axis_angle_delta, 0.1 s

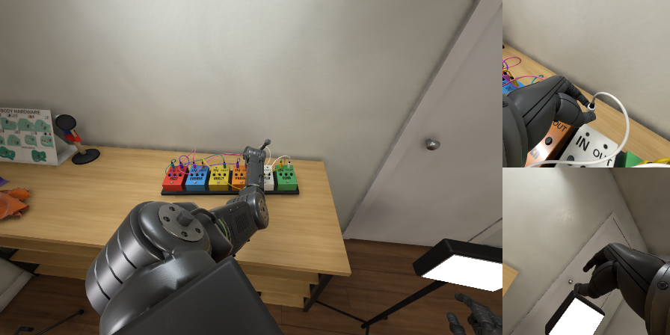R 440 -61 331, 68 46 -57, 47 32 82, 15, tips 13 20 105, 13 59 105, 5 36 62, -8 34 55, -18 32 50. L 565 668 147, 69 17 -70, 25 -97 0, 2, tips 11 -28 104, 13 -48 106, 6 -38 53, -8 -36 47, -18 -34 43. Base. Head 54 42. Camera 103 69 736, 43 61 -66, 81 -58 0

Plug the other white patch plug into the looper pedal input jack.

right position: 0.0 0.0 0.0; rotation: 1.00 -0.01 0.01 0.1; thumb: 0.0 0.0 0.0; index: 0.0 0.1 0.0; middle: 0.0 0.0 -0.1; ring: 0.0 0.0 0.0; little: 0.0 0.0 0.0
left position: 0.0 0.0 -1.4; rotation: -0.89 0.10 0.45 0.1; gripper: 0.0; thumb: 0.4 -2.4 -1.0; index: 0.5 2.4 -1.2; middle: 0.0 0.0 0.0; ring: 0.0 0.0 0.0; little: 0.0 0.0 0.0
base: 0.0 0.0 0.0
